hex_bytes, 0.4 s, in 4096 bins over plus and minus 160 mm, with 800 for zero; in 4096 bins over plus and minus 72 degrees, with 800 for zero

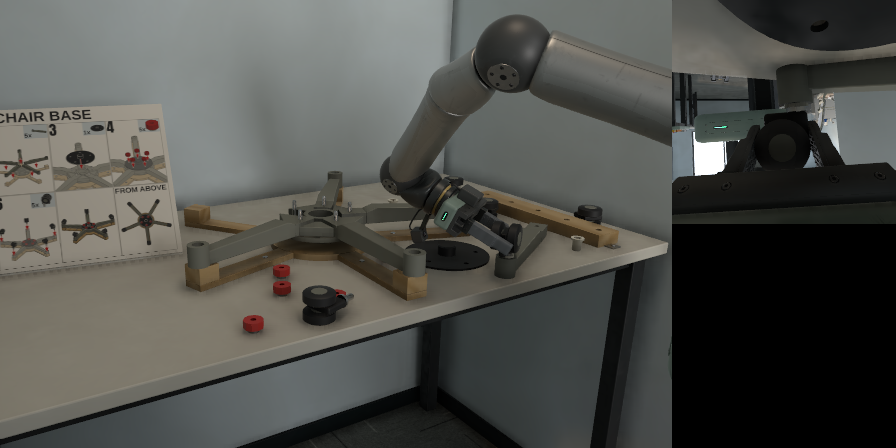R 296 359 1047, 79 41 -44, 49 0 87, 52. Camera 427, 0 30 95, 100 -1 0

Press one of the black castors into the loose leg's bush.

7618147BC80B7F97EB9FB
